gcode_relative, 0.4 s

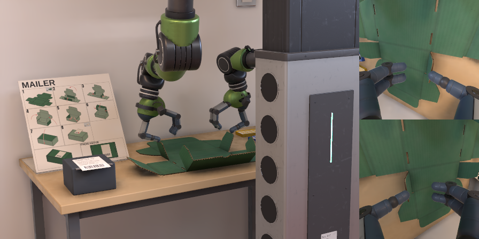R 471 -112 68, 2 41 -91, 5 91 41, 39, tips 0 -25 127, 12 30 131, -12 30 131. L 483 97 68, -2 -41 -91, 5 91 -41, 39, tips 0 25 127, 12 -31 131, -12 -31 130. Base. Camera -1144 843 492, 88 -43 -20, -44 -90 -3

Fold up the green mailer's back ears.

T1 G91 G1 X2.0 Y29.6 Z1.9 A3.3 B-0.4 C0.1 S41.8
T1 M100 (thumb) 0.0 -4.3 2.3
T2 G91 G1 X-1.5 Y-29.5 Z2.9 A-3.4 B0.4 C0.1 S41.7
T2 M100 (thumb) 0.0 3.7 2.0
